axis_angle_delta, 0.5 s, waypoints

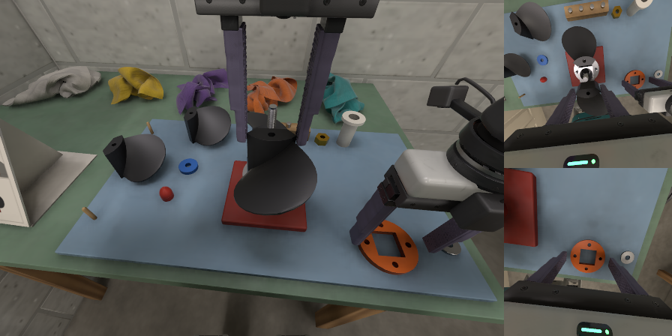R 281 -223 43, 0 0 -100, -10 -99 0, 104. L 351 -24 199, -3 0 -100, -9 -100 0, 61. Base. Head 0 48. Camera 149 0 355, 67 0 -74, 0 -100 0

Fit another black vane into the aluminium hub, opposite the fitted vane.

right position: 0.0 0.0 0.0
left position: 0.6 -0.1 -2.3; rotation: -0.02 -0.07 -1.00 0.7; gripper: 5.1
base: 0.0 0.0 0.0
head: -0.1 -0.1
